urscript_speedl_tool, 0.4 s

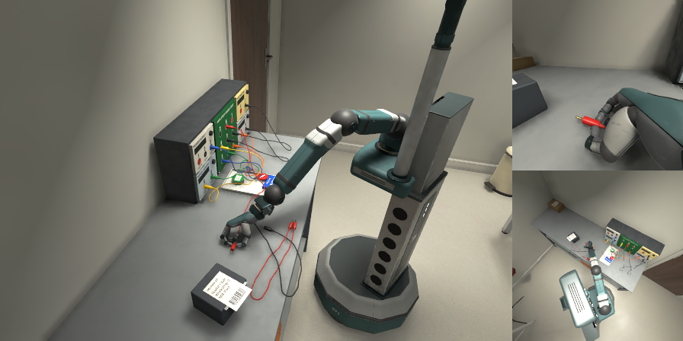R -79 859 737, -16 70 -69, -98 -1 21, 3, tips 18 33 106, 19 58 108, 6 44 74. Base. Camera 857, 0 58 81, 100 0 0

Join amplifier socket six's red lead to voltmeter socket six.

speedl(in_tool([0.027, 0.000, -0.026, 0.00, 0.00, 0.00]), a=5)
rq_move(254)
set_thumb([0.003, 0.020, -0.013])
set_index([0.003, -0.021, -0.013])
set_middle([0.001, -0.001, -0.007])
set_base([0.000, 0.000, 0.000])
